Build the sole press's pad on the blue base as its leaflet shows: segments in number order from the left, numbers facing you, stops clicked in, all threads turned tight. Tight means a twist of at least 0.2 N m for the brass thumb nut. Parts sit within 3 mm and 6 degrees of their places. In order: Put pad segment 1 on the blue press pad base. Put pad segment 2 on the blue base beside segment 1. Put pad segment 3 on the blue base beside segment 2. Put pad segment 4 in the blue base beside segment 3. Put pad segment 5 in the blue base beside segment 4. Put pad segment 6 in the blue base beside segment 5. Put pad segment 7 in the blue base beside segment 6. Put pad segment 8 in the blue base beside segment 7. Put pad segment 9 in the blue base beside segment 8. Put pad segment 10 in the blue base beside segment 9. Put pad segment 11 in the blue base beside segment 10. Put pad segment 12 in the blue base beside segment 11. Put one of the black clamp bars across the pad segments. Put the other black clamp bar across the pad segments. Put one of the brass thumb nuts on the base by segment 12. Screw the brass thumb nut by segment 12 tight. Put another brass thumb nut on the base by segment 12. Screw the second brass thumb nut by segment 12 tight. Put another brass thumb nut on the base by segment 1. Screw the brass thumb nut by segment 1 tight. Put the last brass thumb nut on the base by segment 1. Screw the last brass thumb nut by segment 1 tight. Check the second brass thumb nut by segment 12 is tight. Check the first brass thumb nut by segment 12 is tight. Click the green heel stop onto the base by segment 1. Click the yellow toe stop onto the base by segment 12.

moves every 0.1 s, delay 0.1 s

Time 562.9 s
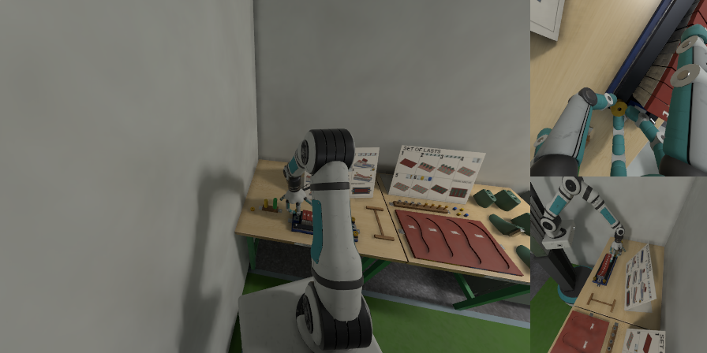C543 R546696394518597484449496414020t500482645i609465632m510515645r489514645l389464630e539559336

Rt500524484i494502505l506502505
Ri494502505l506502505
Ri494502504r513483487l506502504
Ri494502504l506502504
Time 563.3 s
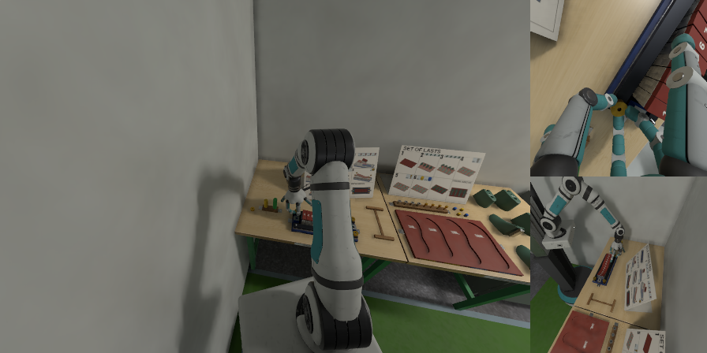C543 R546696394518597484448496414019t500483645i603467638m510514645r489514645l396466636e539559336

Ri495502503l506502504
Ri494502504l507502504
hold
Ri495501502l507502504
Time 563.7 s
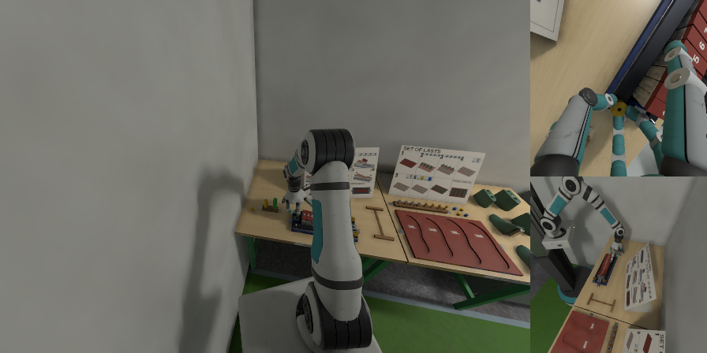C543 R546696394518597484448496414019t500483645i596469642m510514645r490514645l403468641e539559336

hold
Rm487482486l505502503
Ri497501501
hold
Ri512496493l489497493
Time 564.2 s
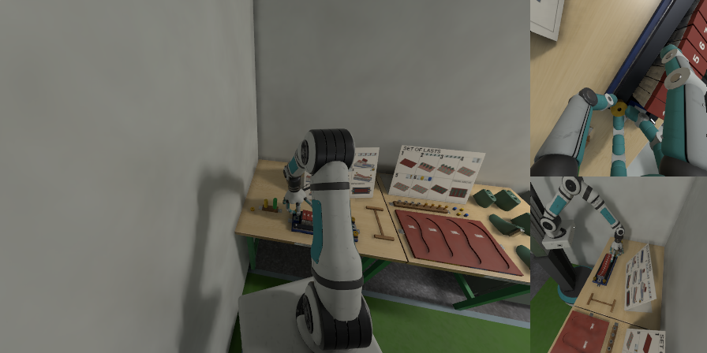C543 R546696394518597484448496414019t500483645i591470644m510514645r490514645l410471645e539559336

Ri514496491l488496492
Rl488496492
Ri510497492l488496491
Ri510497492l489496491
